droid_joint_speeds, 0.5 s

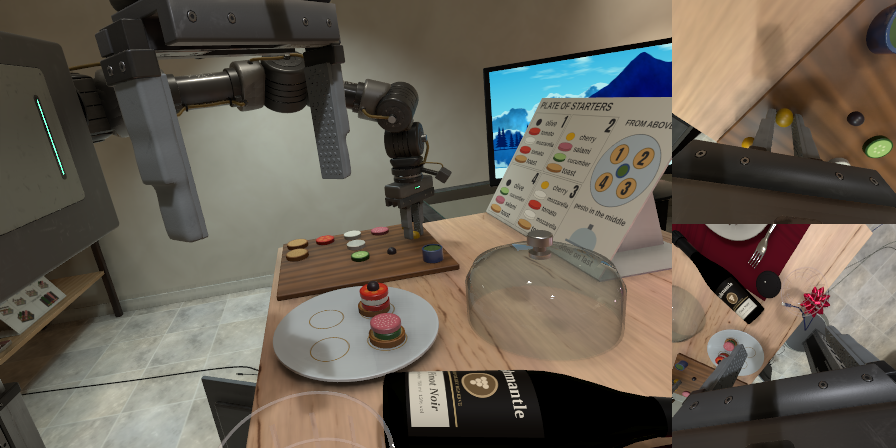R joints 137 31 -115 122 -69 34 -141, 431 -213 305, 0 0 -100, -64 -77 0, 110. L joints 93 31 -126 53 -64 22 61, 638 430 26, 0 0 -100, -81 -58 0, 24. Torso joints 802. Base. Camera 464 -450 349, 0 95 -30, 99 -5 -15

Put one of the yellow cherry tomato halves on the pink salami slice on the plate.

[0.00, 0.00, 0.00, 0.00, 0.00, 0.00, 0.00, 0.00, 0.12, 0.06, 0.16, 0.42, -0.13, -0.20, 0.26, 0.81, 0.000, 0.000, 0.000, 0.000]
